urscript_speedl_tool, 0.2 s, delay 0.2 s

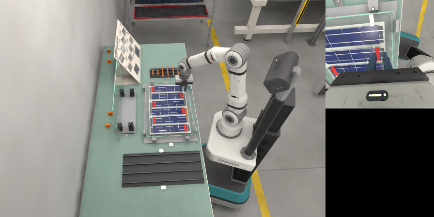R 136 1250 1123, 0 100 -1, 100 0 6, 18. Base. Camera 1322, 0 79 61, 100 0 0

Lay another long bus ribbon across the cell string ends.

speedl(in_tool([0.235, -0.010, 0.002, 0.00, 0.00, 0.00]), a=5)
rq_move(213)
set_base([0.000, 0.000, 0.00])
